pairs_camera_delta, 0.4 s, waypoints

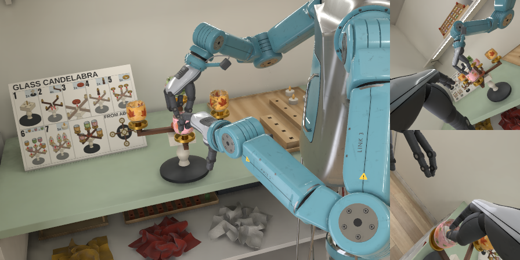R -35 -38 1260, 8 90 44, -90 25 -35, 0, tips 15 36 124, 16 55 126, 7 44 66. L 6 36 1087, -24 55 80, 49 78 -39, 96, tips 15 12 123, 21 -106 124, 4 -106 125. Base. Camera 763, -8 -90 -44

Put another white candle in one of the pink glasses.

R: position x=-2 y=-33 z=-14 grip=+2 thumb thumb_x=+0 thumb_y=-3 thumb_z=+0 index index_x=+0 index_y=+3 index_z=+0 middle middle_x=+0 middle_y=+0 middle_z=+0 | L: position x=+0 y=+0 z=+0 | base forward=+0 left=+0 turn_left=+0.0
